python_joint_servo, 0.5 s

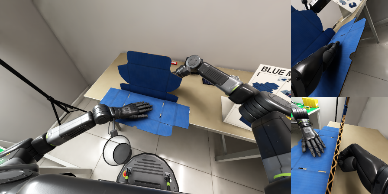R joints 79 28 -75 70 115 -68 -26, 517 -40 853, -42 20 -89, 39 92 3, 0, tips 14 52 118, 25 48 125, 3 49 125, -12 51 122, -28 53 109. L joints 21 51 -43 126 52 -40 -7, 374 92 757, 17 -26 -95, -50 81 -31, 30, tips 55 -104 74, 26 -143 97, 4 -154 101, -18 -144 98, -39 -121 88. Torso joints 226. Base. Head 7 47. Camera 121 10 1305, 60 8 -80, 12 -99 -1
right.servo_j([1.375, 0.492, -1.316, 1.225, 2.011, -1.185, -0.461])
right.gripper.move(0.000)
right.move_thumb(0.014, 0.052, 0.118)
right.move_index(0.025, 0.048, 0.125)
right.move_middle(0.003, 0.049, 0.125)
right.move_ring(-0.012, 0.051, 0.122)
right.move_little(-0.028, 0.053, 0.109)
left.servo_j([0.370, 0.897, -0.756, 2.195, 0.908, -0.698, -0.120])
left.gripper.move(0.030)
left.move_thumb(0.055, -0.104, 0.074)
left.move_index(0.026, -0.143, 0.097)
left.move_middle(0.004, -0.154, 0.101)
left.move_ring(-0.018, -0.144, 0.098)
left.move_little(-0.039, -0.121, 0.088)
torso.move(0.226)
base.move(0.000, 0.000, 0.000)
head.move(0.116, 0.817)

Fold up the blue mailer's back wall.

right.servo_j([1.351, 0.736, -1.294, 1.379, 1.986, -1.129, -0.494])
right.move_thumb(0.009, 0.041, 0.121)
right.move_index(0.028, 0.053, 0.126)
right.move_middle(0.003, 0.051, 0.126)
left.servo_j([0.424, 0.899, -0.760, 2.214, 0.939, -0.803, -0.091])
left.gripper.move(0.011)
left.move_index(0.026, -0.140, 0.100)
left.move_middle(0.004, -0.141, 0.113)
left.move_ring(-0.018, -0.140, 0.102)
left.move_little(-0.040, -0.123, 0.085)
